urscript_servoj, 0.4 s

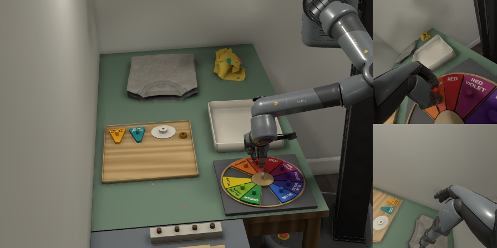R joints 108 33 -67 71 -106 88 -120, 588 92 488, 0 0 -100, 100 0 0, 96, tips 17 -13 122, 29 106 123, 6 107 125, -18 107 121. L joints -48 54 19 117 101 -67 -85, 237 410 42, -1 -7 -100, -35 93 -6, 24, tips 17 -25 124, 25 -65 125, 6 -65 125, -13 -40 65. Torso joints 716. Base. Camera 129 2055 1189, 17 -83 -52, -98 -18 -3
servoj([1.8766, 0.5767, -1.1723, 1.2338, -1.8443, 1.5362, -2.0940]) # right
rq_move(0) # right
set_thumb([0.017, -0.013, 0.122]) # right
set_index([0.029, 0.106, 0.123]) # right
set_middle([0.006, 0.107, 0.125]) # right
set_ring([-0.018, 0.107, 0.121]) # right
servoj([-0.8385, 0.9505, 0.3265, 2.0463, 1.7563, -1.1767, -1.4903]) # left
rq_move(192) # left
set_thumb([0.017, -0.025, 0.124]) # left
set_index([0.025, -0.065, 0.125]) # left
set_middle([0.006, -0.065, 0.125]) # left
set_ring([-0.013, -0.040, 0.065]) # left
set_torso([0.716])
set_base([0.000, 0.000, 0.0000])

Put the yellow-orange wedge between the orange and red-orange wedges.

servoj([1.8764, 0.5734, -1.1732, 1.2281, -1.8448, 1.5349, -2.0965]) # right
servoj([-0.8068, 0.9868, 0.3976, 2.1400, 1.7388, -1.1104, -1.2129]) # left
rq_move(188) # left
set_index([0.025, -0.067, 0.125]) # left
set_middle([0.006, -0.067, 0.125]) # left
set_ring([-0.013, -0.040, 0.066]) # left
set_base([0.000, 0.000, -0.0002])
